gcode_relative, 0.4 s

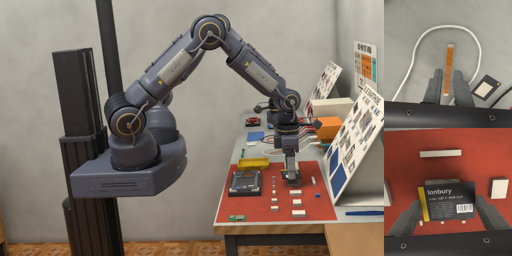R 531 -86 825, 0 0 -100, 4 -100 0, 79. L 508 281 819, 0 0 -100, -43 90 0, 16. Base. Camera 486 -1441 1286, -18 96 -22, 98 16 -10

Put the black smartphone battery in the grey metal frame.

T1 G91 G1 X-15.9 Y-1.2 Z11.2 A0.0 B0.0 C0.0 S76.1
